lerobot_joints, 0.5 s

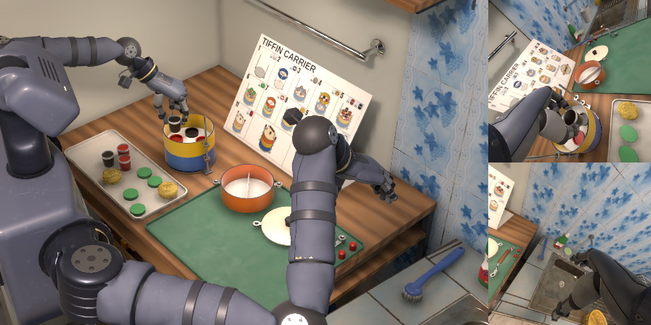R joints 84 46 -53 104 -117 99 -134, 568 -228 393, 0 0 -100, 100 0 0, 96, tips 15 -12 123, 21 106 124, 4 106 125, -13 107 122, -28 104 102. L joints 86 86 -99 91 116 -46 -44, 496 467 165, 3 -2 -100, -81 59 -3, 16, tips 15 -26 124, 15 -69 125, 6 -45 63, -10 -43 56, -22 -41 51. Torso joints 711. Base. Camera -93 -1064 1332, 36 69 -63, 88 -47 -1
{"right_j1.pos": 84.1, "right_j2.pos": 46.3, "right_j3.pos": -53.1, "right_j4.pos": 104.4, "right_j5.pos": -116.7, "right_j6.pos": 99.3, "right_j7.pos": -133.7, "right_grip.pos": 100, "right_thumb_x.pos": 15.0, "right_thumb_y.pos": -12.0, "right_thumb_z.pos": 123.1, "right_index_x.pos": 21.1, "right_index_y.pos": 105.6, "right_index_z.pos": 124.2, "right_middle_x.pos": 4.0, "right_middle_y.pos": 106.3, "right_middle_z.pos": 125.3, "right_ring_x.pos": -12.5, "right_ring_y.pos": 106.7, "right_ring_z.pos": 121.6, "right_little_x.pos": -28.1, "right_little_y.pos": 104.4, "right_little_z.pos": 102.2, "left_j1.pos": 85.8, "left_j2.pos": 85.9, "left_j3.pos": -98.7, "left_j4.pos": 91.2, "left_j5.pos": 116.2, "left_j6.pos": -45.7, "left_j7.pos": -44.4, "left_grip.pos": 17, "left_thumb_x.pos": 15.2, "left_thumb_y.pos": -26.3, "left_thumb_z.pos": 124.1, "left_index_x.pos": 14.6, "left_index_y.pos": -69.1, "left_index_z.pos": 125.1, "left_middle_x.pos": 6.5, "left_middle_y.pos": -45.3, "left_middle_z.pos": 62.5, "left_ring_x.pos": -10.2, "left_ring_y.pos": -43.3, "left_ring_z.pos": 55.8, "left_little_x.pos": -21.8, "left_little_y.pos": -41.3, "left_little_z.pos": 51.0, "t1.pos": 711.3, "forward.pos": 0.0, "left.pos": 0.0, "turn_left.pos": 0.0}

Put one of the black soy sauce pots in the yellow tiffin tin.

{"right_j1.pos": 84.1, "right_j2.pos": 46.4, "right_j3.pos": -53.1, "right_j4.pos": 104.3, "right_j5.pos": -116.7, "right_j6.pos": 99.3, "right_j7.pos": -133.7, "right_grip.pos": 100, "right_thumb_x.pos": 14.9, "right_thumb_y.pos": -12.0, "right_thumb_z.pos": 123.1, "right_index_x.pos": 21.1, "right_index_y.pos": 105.6, "right_index_z.pos": 124.3, "right_middle_x.pos": 3.9, "right_middle_y.pos": 106.3, "right_middle_z.pos": 125.3, "right_ring_x.pos": -12.6, "right_ring_y.pos": 106.7, "right_ring_z.pos": 121.6, "right_little_x.pos": -28.2, "right_little_y.pos": 104.3, "right_little_z.pos": 102.2, "left_j1.pos": 77.7, "left_j2.pos": 77.5, "left_j3.pos": -99.1, "left_j4.pos": 81.6, "left_j5.pos": 124.4, "left_j6.pos": -40.8, "left_j7.pos": -56.3, "left_grip.pos": 1, "left_thumb_x.pos": 16.2, "left_thumb_y.pos": -38.7, "left_thumb_z.pos": 121.3, "left_index_x.pos": 16.5, "left_index_y.pos": -55.7, "left_index_z.pos": 122.0, "left_middle_x.pos": 6.5, "left_middle_y.pos": -44.6, "left_middle_z.pos": 63.3, "left_ring_x.pos": -10.4, "left_ring_y.pos": -43.6, "left_ring_z.pos": 55.6, "left_little_x.pos": -21.1, "left_little_y.pos": -40.4, "left_little_z.pos": 51.6, "t1.pos": 711.4, "forward.pos": 0.0, "left.pos": 0.0, "turn_left.pos": 0.0}
